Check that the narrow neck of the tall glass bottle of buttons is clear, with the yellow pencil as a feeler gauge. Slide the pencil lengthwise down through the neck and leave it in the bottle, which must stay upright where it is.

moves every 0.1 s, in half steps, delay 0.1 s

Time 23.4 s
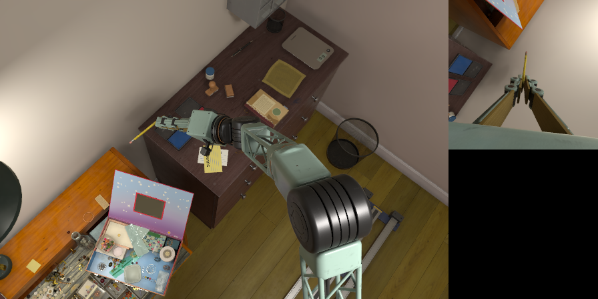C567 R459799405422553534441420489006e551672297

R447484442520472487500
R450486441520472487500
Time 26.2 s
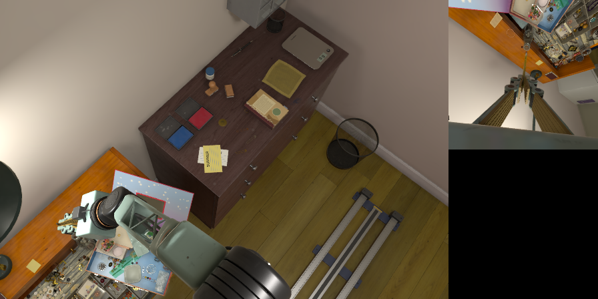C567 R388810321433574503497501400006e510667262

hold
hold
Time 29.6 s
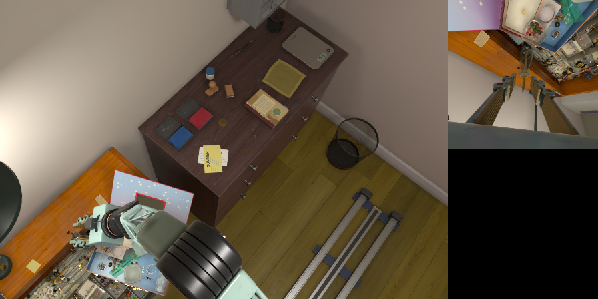C567 R388847322434575503497501400045e493686277

R527482499
R546464499
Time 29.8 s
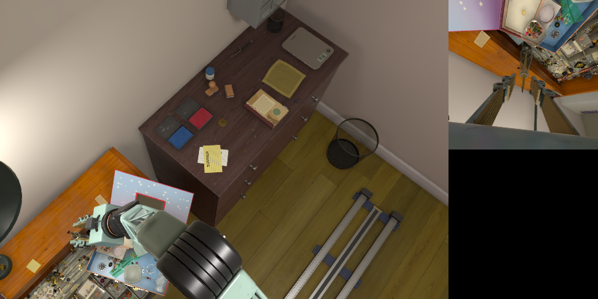C567 R388847322434575503497501400045e494685277

R560450499
R572438496
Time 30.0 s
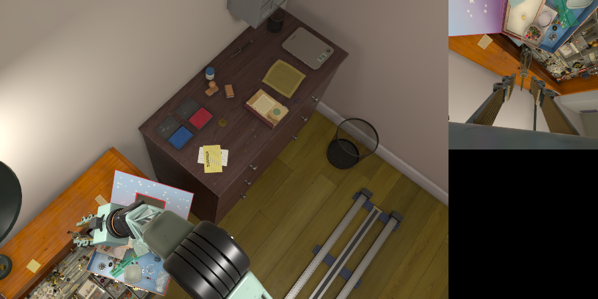C567 R393843322433574503497501400045e498682276

R577430495
R567436496
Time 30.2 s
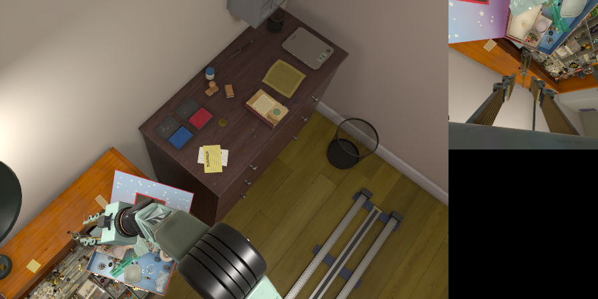C567 R401836322433574503496501400045e505676273

R552452498
R530474498
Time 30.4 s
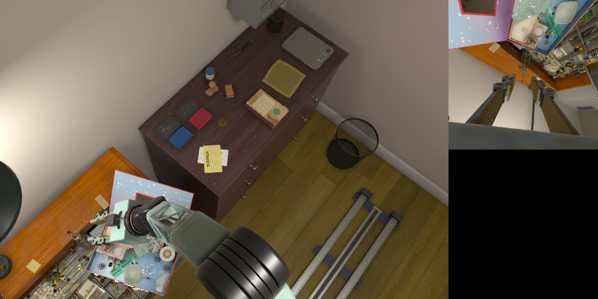C567 R409829321433574504496501400045e513669270

R512490500
hold
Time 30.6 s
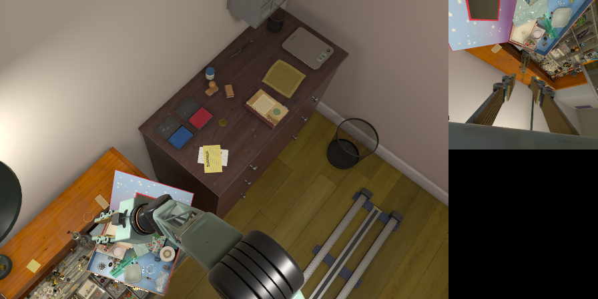C567 R412825321433574503496501400045e516667269

hold
hold
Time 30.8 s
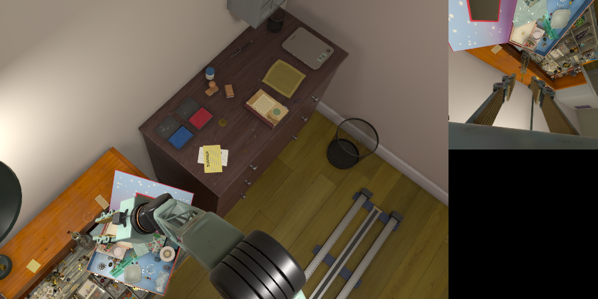C567 R413825321433575503497501400045e517667269

hold
hold
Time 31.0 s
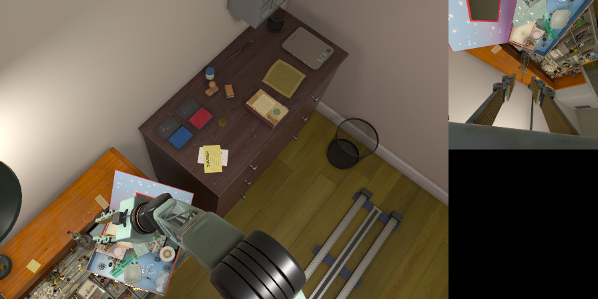C567 R413825321433575503497501400045e517667269

hold
hold
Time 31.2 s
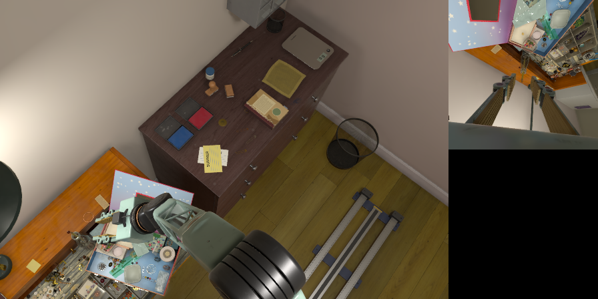C567 R413825321434575503497501400045e516667269

hold
hold
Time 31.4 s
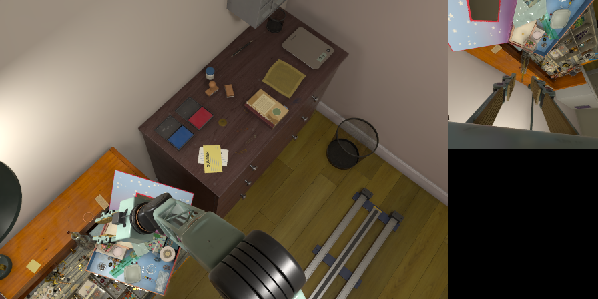C567 R413825321434575503497501400045e516667269

hold
hold
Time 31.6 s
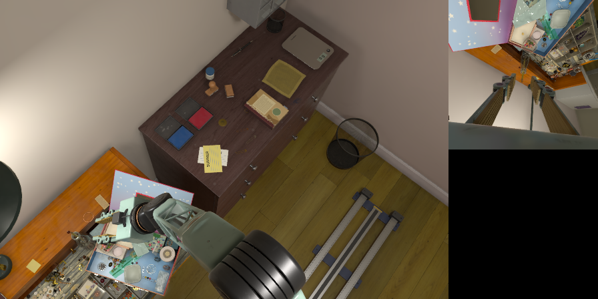C567 R413825321434575503497501400045e516667269

done
